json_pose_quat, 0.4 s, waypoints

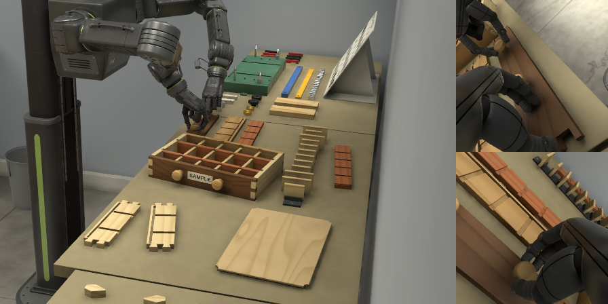R 381 -51 38, 0 0 -100, 100 6 0, 19, tips 15 22 104, 20 54 105, 4 53 105, -8 36 47, -18 35 43. L 379 120 26, 0 6 -100, 0 100 6, 39, tips 13 -13 105, 20 -66 106, 5 -65 105, -8 -34 55, -18 -32 50. Base. Camera 883 -1866 720, -20 91 -38, 97 23 4
{"right": {"position": [0.381, -0.051, 0.038], "rotation": [0.001, -0.687, -0.727, -0.001], "gripper": 0.019, "thumb": [0.015, 0.022, 0.104], "index": [0.020, 0.054, 0.105], "middle": [0.004, 0.053, 0.105], "ring": [-0.008, 0.036, 0.047], "little": [-0.018, 0.035, 0.043]}, "left": {"position": [0.379, 0.120, 0.026], "rotation": [0.002, 0.001, 0.999, 0.032], "gripper": 0.039, "thumb": [0.013, -0.013, 0.105], "index": [0.020, -0.066, 0.106], "middle": [0.005, -0.065, 0.105], "ring": [-0.008, -0.034, 0.055], "little": [-0.018, -0.032, 0.050]}, "base": [0.000, 0.000, 0.000]}

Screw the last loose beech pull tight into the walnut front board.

{"right": {"position": [0.380, -0.052, 0.037], "rotation": [0.002, -0.452, -0.892, 0.004], "gripper": 0.025, "thumb": [0.014, 0.020, 0.104], "index": [0.020, 0.057, 0.105], "middle": [0.004, 0.056, 0.105], "ring": [-0.008, 0.036, 0.046]}, "left": {"position": [0.379, 0.122, 0.019], "rotation": [0.001, 0.001, 0.999, 0.041], "gripper": 0.040, "index": [0.020, -0.065, 0.106], "middle": [0.005, -0.065, 0.106]}}
